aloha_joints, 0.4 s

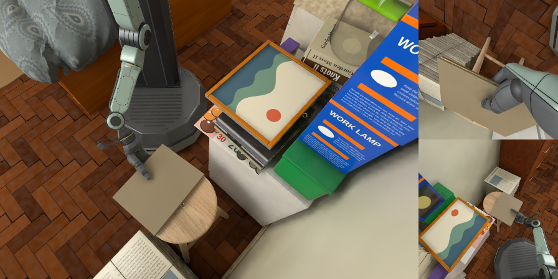R joints 18 -9 77 60 -49 91, 537 34 449, 81 59 0, 0 0 -100, 5, tips 20 42 150, 27 66 151, 5 66 150, -16 66 146. Torso joints 429. Camera 812 266 1423, -41 2 -91, 2 100 1
[0.317, -0.159, 1.340, 1.043, -0.847, 1.595, 0.05, 0.020, 0.042, 0.150, 0.027, 0.066, 0.151, 0.005, 0.066, 0.150, -0.016, 0.066, 0.146, 0.429]

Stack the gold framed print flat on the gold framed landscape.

[0.317, -0.159, 1.336, 1.045, -0.845, 1.592, 0.00, 0.024, 0.077, 0.134, 0.026, 0.047, 0.142, 0.006, 0.058, 0.146, -0.016, 0.059, 0.144, 0.434]
